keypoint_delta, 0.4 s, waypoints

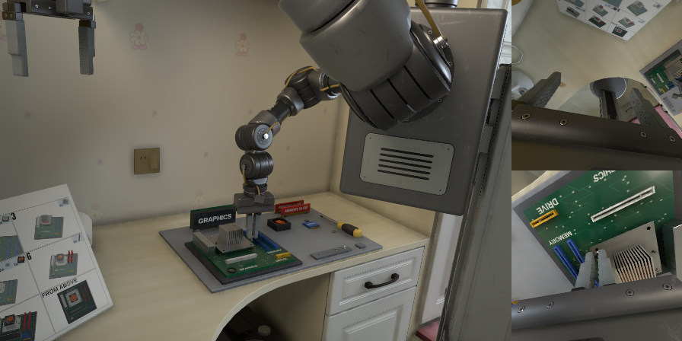R 26 514 1139, 1 100 0, -94 1 -35, 8. L -301 45 661, 0 100 0, 41 0 91, 110. Base. Camera 1351, 2 27 96, 100 -7 0

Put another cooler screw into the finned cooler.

R501503500494501498503500501 L501499500
